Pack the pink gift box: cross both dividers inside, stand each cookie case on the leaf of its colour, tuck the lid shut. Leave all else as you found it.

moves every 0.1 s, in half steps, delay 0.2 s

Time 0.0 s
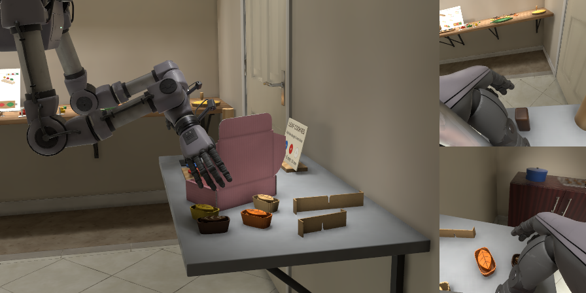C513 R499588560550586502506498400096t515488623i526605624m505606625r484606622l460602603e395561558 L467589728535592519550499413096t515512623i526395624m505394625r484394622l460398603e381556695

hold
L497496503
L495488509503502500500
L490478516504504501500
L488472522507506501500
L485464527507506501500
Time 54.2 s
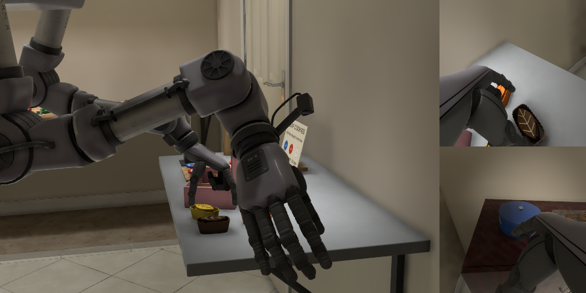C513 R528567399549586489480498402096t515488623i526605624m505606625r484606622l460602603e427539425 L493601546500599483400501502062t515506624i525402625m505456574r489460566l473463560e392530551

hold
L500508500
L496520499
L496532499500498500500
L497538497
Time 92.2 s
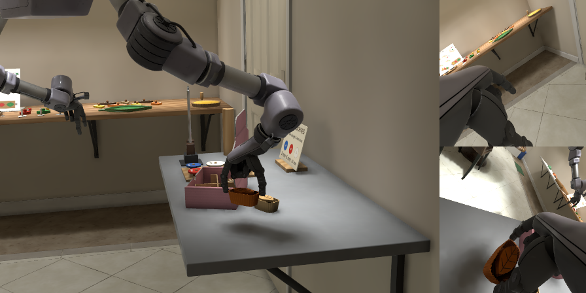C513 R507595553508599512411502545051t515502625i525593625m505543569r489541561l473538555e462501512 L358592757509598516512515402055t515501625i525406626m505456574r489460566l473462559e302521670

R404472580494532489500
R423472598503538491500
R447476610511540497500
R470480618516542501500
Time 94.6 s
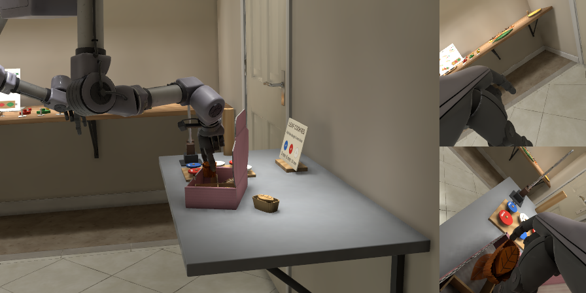C513 R490599624516599506483496599051t515502625i525593625m505543569r489541561l473538555e423537553 L358592757509598516512515402055t515501625i525406626m505456574r489460566l473462559e302521670

R500520500
R499522501
R500520506500498500500
R502518510500496500500
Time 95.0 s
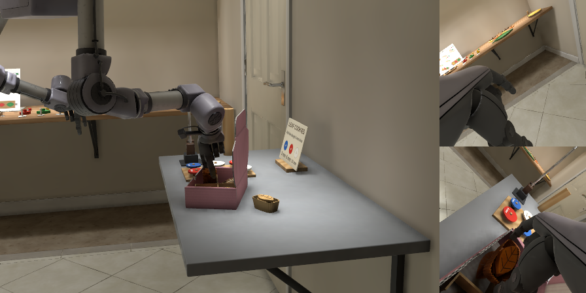C513 R490603624516599506483496599051t515502625i525593625m505543569r489541561l473538555e424537555 L358592757509598516512515402055t515501625i525406626m505456574r489460566l473462559e302521670

R503514506
R501514501
R500514497
R500512500
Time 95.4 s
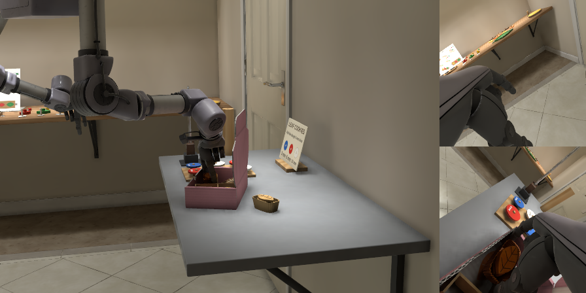C513 R490607625516599507481496598051t515502625i525593625m505543569r489541561l473538555e425538557 L358592757509598516512515402055t515501625i525406626m505456574r489460566l473462559e302521670

R500508500
hold
hold
hold
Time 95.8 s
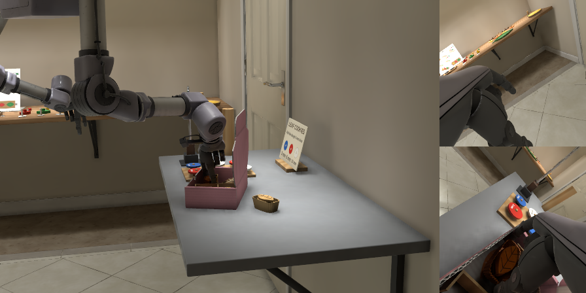C513 R490609625516599507482496598051t515502625i525593625m505543569r489541561l473538555e425538557 L358592757509598516512515402055t515501625i525406626m505456574r489460566l473462559e302521670

Rt501502500i500498500
Rt500499500i500499500
R500494500i500501500
R500486500
R500476500i500501500
R500468500i500501500
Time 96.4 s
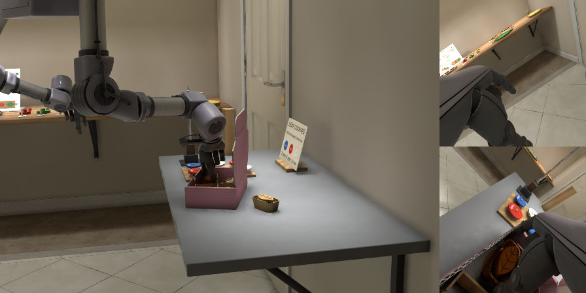C513 R490607625516599507482496598053t515500625i525594625m505543569r489541561l473538555e425538557 L358592757509598516512515402055t515501625i525406626m505456574r489460566l473462559e302521670

R500458500
R500448500t500499500m500500503r500499502l500499502
R500446500m500500504r500499504l500499503
R500450500t500498500m500500504l500499504
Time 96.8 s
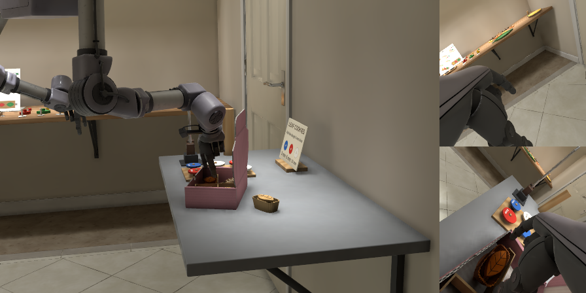C513 R490599625516598507482496598053t515501625i525594625m505543569r489541562l473538555e424537555 L358592757509598516512515402055t515501625i525406626m505456574r489460566l473462559e302521670

R500464500m500500503r500500503
R500482500
hold
hold
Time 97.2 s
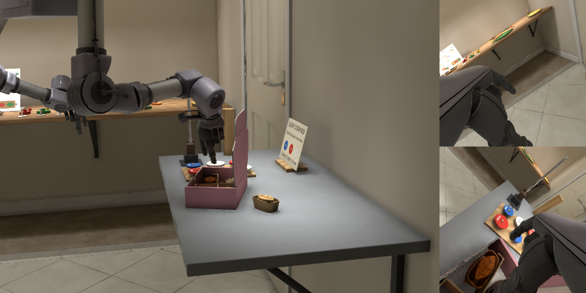C513 R490591625516598507482496598055t515499625i525594625m505543574r489540566l473537559e424537553 L358592757509598516512515402055t515501625i525406626m505456574r489460566l473462559e302521670

R510474507t500498500i500502500
R519444515t500496500i500504500
R530416521501500499500
R534402522503500497500
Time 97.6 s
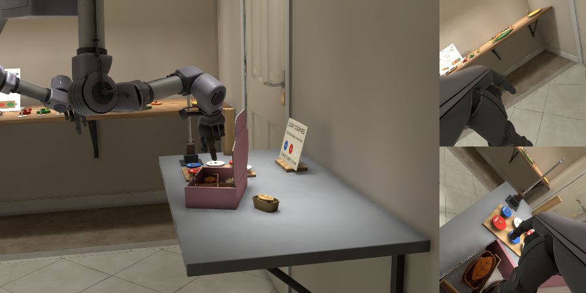C513 R492586626516599507482496598058t514497625i525597625m505543574r489540566l473537559e426537553 L358592757509598516512515402055t515501625i525406626m505456574r489460566l473462559e302521670

R541392520503500497500
R549386519504500498500
R554388513504498498500
R560392504503494497500
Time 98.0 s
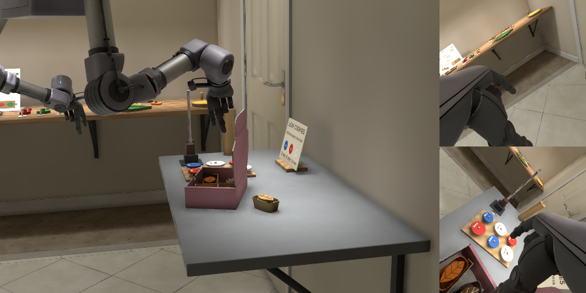C513 R500564631518598509482495598062t514494625i525598625m505543574r489540566l473537559e439536553 L358592757509598516512515402055t515501625i525406626m505456574r489460566l473462559e302521670

R568396493503492494500
R575406483501492496500
R580426463498492496500
R586450444497492494500
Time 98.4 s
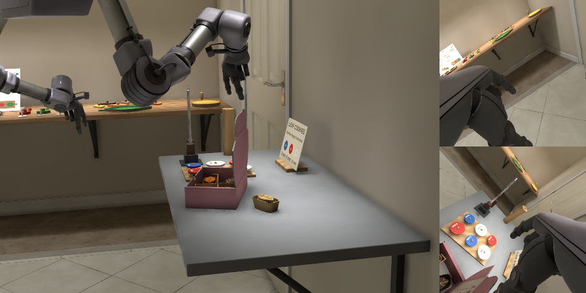C513 R514542630520597511477494597062t514494625i525598625m505543574r489540566l473537559e463526546 L358592757509598516512515402055t515501625i525406626m505456574r489460566l473462559e302521670

R583488425496492496500
R572528416494492497500
R550562415493492502500
R535582420493490504500
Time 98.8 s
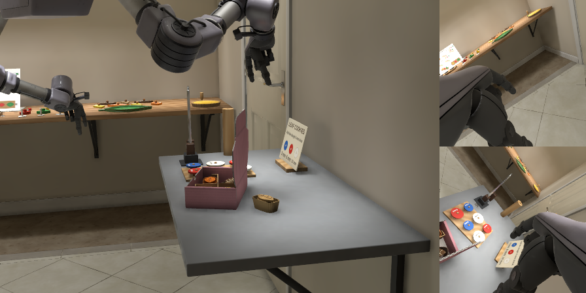C513 R531538615522597509471498596061t514494625i525598625m505543574r489540566l473537559e478505528 L359592757510598516512515402055t515501625i525406626m505456574r489460566l473462559e302521670

R518596426493490507500
R507602435493492510500
R499606441493492513500
R492608445493490516500
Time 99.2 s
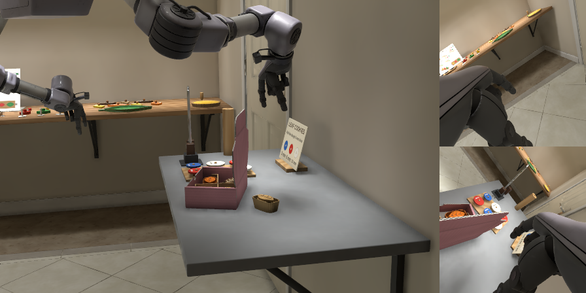C513 R536557599517598506464501593061t514494625i525598625m505543574r489540566l473537559e476504525 L358592757509598516512515402055t515501625i525406626m505456574r489460566l473462559e302521670

R486610451495490514500
R479612455495490514500
R475608460496492513500
R475600465497492511500
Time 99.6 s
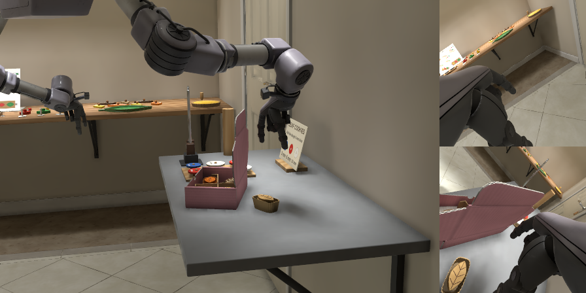C513 R532581588506600503458500591061t514494625i525598625m505543574r489540566l473537559e472513533 L358592757509598516512515402055t515501625i525406626m505456574r489460566l473462559e302521670

R478582474497492506500
R481562482497494503500
R488534489497498503500
R497512494499500501500
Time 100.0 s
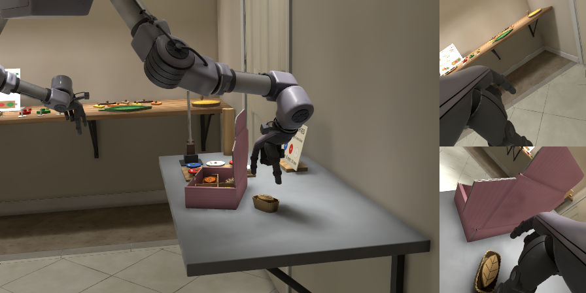C513 R527599582500600502453498588061t514494625i525598625m505543574r489540566l473537559e471520542 L358592757509598516512515402055t515501625i525406626m505456574r489460566l473462559e302521670

hold
hold
hold
hold
R503510500500510500500
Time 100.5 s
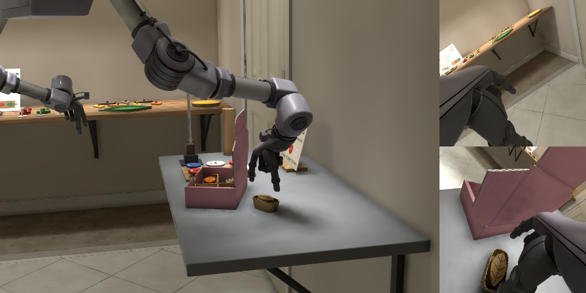C513 R527600582499600502453498588061t514494625i525598625m505543574r489540566l473537559e471520543 L358592757509598516512515402055t515501625i525406626m505456574r489460566l473462559e302521670

R506522500500522500500
R506534500500524500500
R503540500500518500500
R501538501500510500500
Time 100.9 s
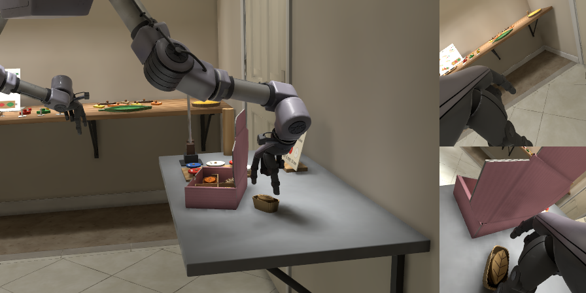C513 R528604582499600502464498593061t514494625i525598625m505543574r489540566l473537559e470521543 L358592757509598516512515402055t515501625i525406626m505456574r489460566l473462559e302521670

R501530501
R501518501
hold
hold
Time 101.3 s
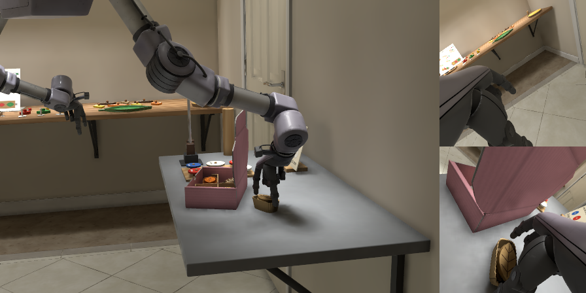C513 R528611582499600502468498595061t514494625i525598625m505543574r489540566l473537559e472522548 L358592757509598516512515402055t515501625i525406626m505456574r489460566l473462559e302521670

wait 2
Rt501501500i500497500
Rt501504500i500494500
hold
Rt500504500i499494500
Rt500504500i500494500
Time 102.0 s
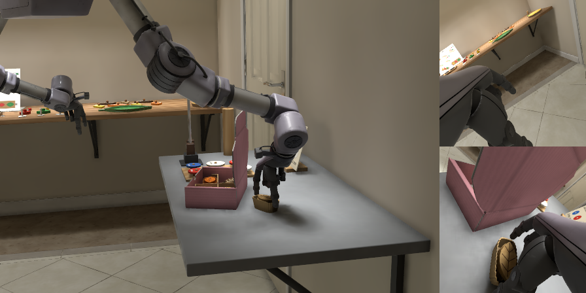C513 R528611582499600502468498595057t515497625i525594625m505543574r489540566l473537559e471522548 L358592757509598516512515402055t515501625i525406626m505456574r489460566l473462559e302521670

Ri500499500
Ri500496501m500500499r500500499
Rt500504501i500496501m500500497r500500497l500501498
Ri499493501l500500498
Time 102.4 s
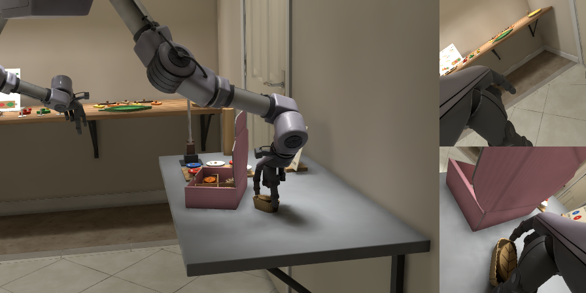C513 R528611582499600502468498595053t515499624i525592625m505543574r489540566l473537559e471522548 L358592757509598516512515402055t515501625i525406626m505456574r489460566l473462559e302521670

Rm500500497r500500497l500500497
R499498499t501505500i500495500m500500497r500501498l500500498
R499488499r500501498
R501474499l500501499
